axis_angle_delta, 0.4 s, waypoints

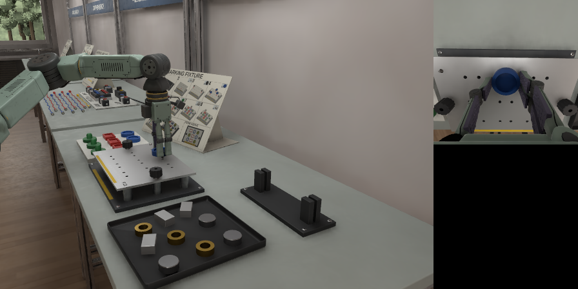R 706 -81 950, 0 0 -100, -17 -99 0, 52. Base. Camera 179 -1015 1305, 59 74 -31, 78 -63 0

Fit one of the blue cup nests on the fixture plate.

position: 0.0 0.0 -0.9; gripper: 4.2
base: 0.0 0.0 0.0
